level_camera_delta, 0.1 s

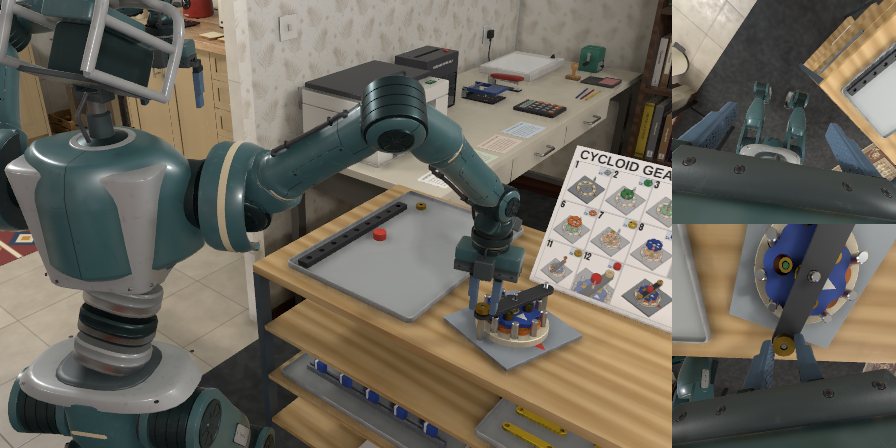R 258 692 976, -1 100 0, 90 0 -43, 26. L -343 409 1309, 0 100 0, 98 0 -19, 110. Base. Camera 780, -1 47 88, 100 1 0

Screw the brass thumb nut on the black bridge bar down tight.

R500500500500558499474 L500500500 B500500500
